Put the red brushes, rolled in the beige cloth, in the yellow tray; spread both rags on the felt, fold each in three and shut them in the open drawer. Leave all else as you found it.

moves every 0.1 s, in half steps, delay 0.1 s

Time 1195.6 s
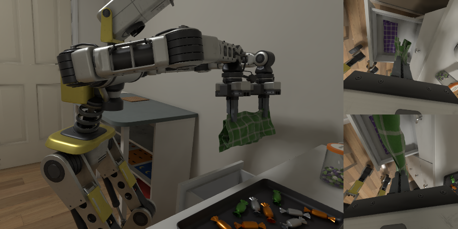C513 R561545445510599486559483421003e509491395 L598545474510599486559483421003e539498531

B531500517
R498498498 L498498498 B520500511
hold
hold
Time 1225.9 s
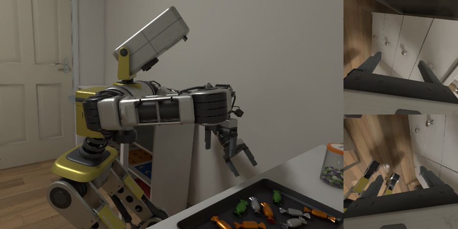C513 R552578456505600493564491423100e527523391 L592608487548566443543425449100e528550574

L500500500
hold
hold
hold
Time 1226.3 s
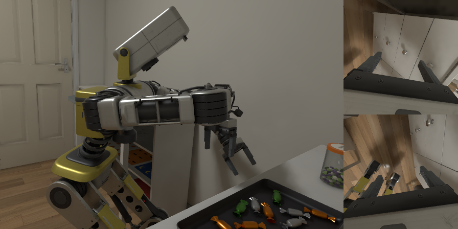C513 R552578456505600493564491423100e527523391 L591608487547567443543426449100e527549575

hold
hold
hold
hold
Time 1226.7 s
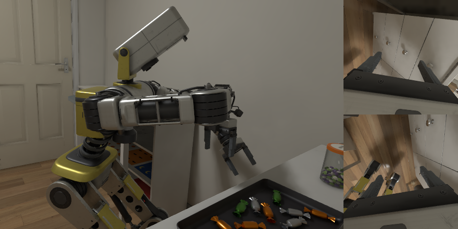C513 R552578456505600493564491423100e527523391 L591608487547567443543426449100e527549575

hold
hold
hold
hold
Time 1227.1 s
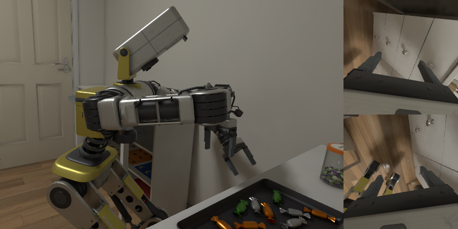C513 R552578456505600493564491423100e527523391 L591608487547567443543426449100e527549575

done
